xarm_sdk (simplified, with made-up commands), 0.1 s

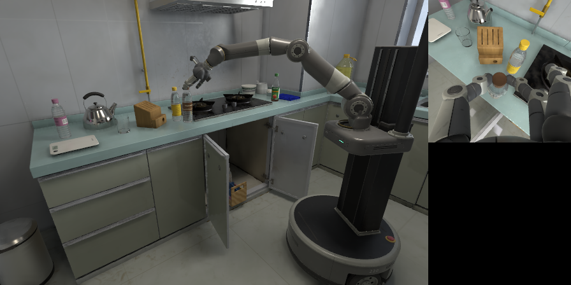R 872 -396 1057, 66 -38 -64, -47 -88 4, 23, tips 0 -25 175, 30 100 174, 0 21 178, -30 100 174. Base. Camera 859 1037 1290, -9 -92 -39, -99 11 -3
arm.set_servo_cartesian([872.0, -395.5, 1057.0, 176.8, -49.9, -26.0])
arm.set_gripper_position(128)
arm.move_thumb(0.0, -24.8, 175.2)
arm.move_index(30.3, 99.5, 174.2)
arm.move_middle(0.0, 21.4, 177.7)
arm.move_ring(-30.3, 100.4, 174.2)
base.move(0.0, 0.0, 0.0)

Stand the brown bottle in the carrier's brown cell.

arm.set_servo_cartesian([841.5, -387.0, 1068.7, 177.2, -49.2, -26.8])
arm.set_gripper_position(46)
arm.move_thumb(0.0, -1.1, 165.0)
arm.move_index(30.3, 94.5, 176.2)
arm.move_middle(0.0, -16.1, 158.1)
arm.move_ring(-30.3, 99.0, 175.0)
